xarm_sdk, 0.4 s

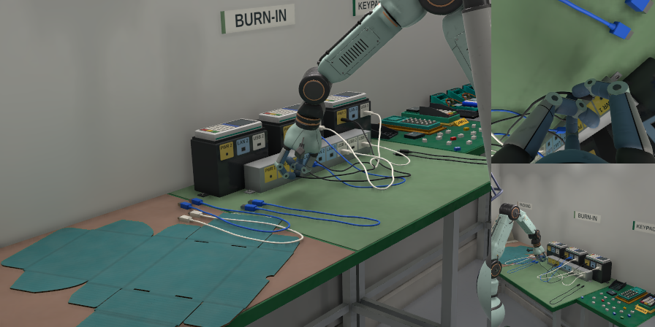R 473 158 844, 29 2 -96, 95 9 29, 13, tips 0 27 98, 9 2 130, -8 2 129. Base. Camera -580 1333 1338, 69 -67 -27, -70 -71 -6
arm.set_servo_cartesian([473.3, 158.0, 843.8, 163.0, 0.3, 95.1])
arm.set_gripper_position(81)
arm.move_thumb(0.0, 26.9, 98.2)
arm.move_index(8.5, 2.3, 129.5)
arm.move_middle(-8.3, 2.0, 129.2)
base.move(0.0, 0.0, 0.0)

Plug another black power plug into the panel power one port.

arm.set_servo_cartesian([489.3, 158.0, 830.5, 163.1, 0.4, 90.7])
arm.set_gripper_position(0)
arm.move_thumb(0.0, 26.8, 98.3)
arm.move_index(0.5, 1.4, 124.5)
arm.move_middle(-0.2, 1.9, 124.2)
base.move(0.1, 0.0, 0.0)
